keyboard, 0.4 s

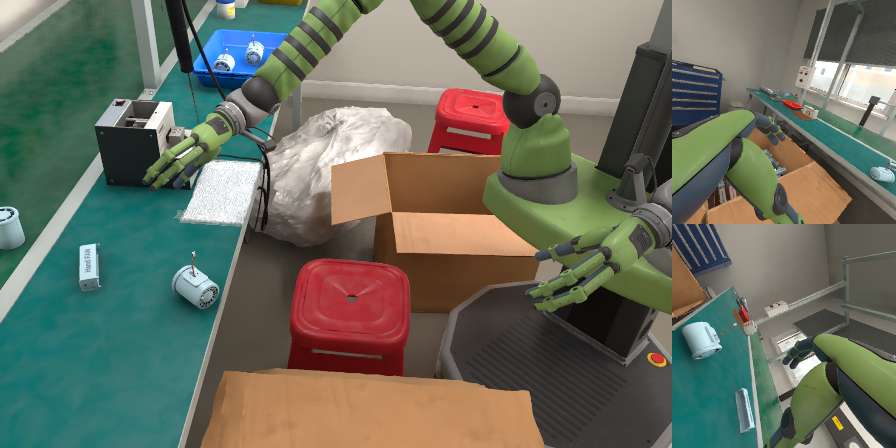R -278 614 925, -69 63 -36, -8 -56 -82, 118, tips 15 -28 141, 23 110 144, 6 110 144. L 315 568 653, -76 63 14, 34 22 91, 118, tips 15 27 141, 23 -110 144, 6 -110 144. Camera 749, 3 60 80, 100 -4 0

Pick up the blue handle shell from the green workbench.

R> a30 f24 s19 i11 q9 j8
